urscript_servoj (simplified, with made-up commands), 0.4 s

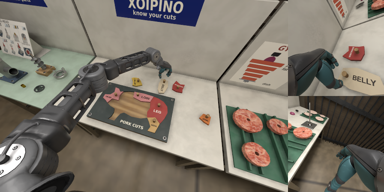R joints 14 125 -5 143 88 -81 131, 360 -388 247, 15 12 -98, 21 -97 -9, 96, tips 15 -12 123, 21 106 124, 4 106 125, -13 107 122. L joints 78 39 -83 49 94 -48 -18, 746 346 72, 0 0 -100, -92 39 0, 46, tips 15 -16 125, 24 -77 126, 6 -77 125, -10 -40 66. Torso joints 290. Base. Head 43 55. Camera 213 50 644, 42 40 -82, 69 -73 0
right: servoj([0.2501, 2.1868, -0.0939, 2.4939, 1.5339, -1.4074, 2.2902])
right: rq_move(0)
right: set_thumb([0.015, -0.012, 0.123])
right: set_index([0.021, 0.106, 0.124])
right: set_middle([0.004, 0.106, 0.125])
right: set_ring([-0.013, 0.107, 0.122])
left: servoj([1.3576, 0.6798, -1.4412, 0.8531, 1.6342, -0.8335, -0.3071])
left: rq_move(133)
left: set_thumb([0.015, -0.016, 0.125])
left: set_index([0.024, -0.077, 0.126])
left: set_middle([0.006, -0.077, 0.125])
left: set_ring([-0.010, -0.040, 0.066])
set_torso([0.290])
set_base([0.000, 0.000, 0.0000])
set_head([0.7570, 0.9541])

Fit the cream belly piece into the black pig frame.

right: servoj([0.2489, 2.1864, -0.0927, 2.4936, 1.5341, -1.4075, 2.2908])
left: servoj([1.3111, 0.6682, -1.4391, 0.8532, 1.6172, -0.7873, -0.2995])
left: rq_move(168)
left: set_thumb([0.015, -0.024, 0.125])
left: set_index([0.024, -0.069, 0.126])
left: set_middle([0.006, -0.070, 0.125])
left: set_ring([-0.010, -0.041, 0.065])
set_base([0.000, 0.000, -0.0001])
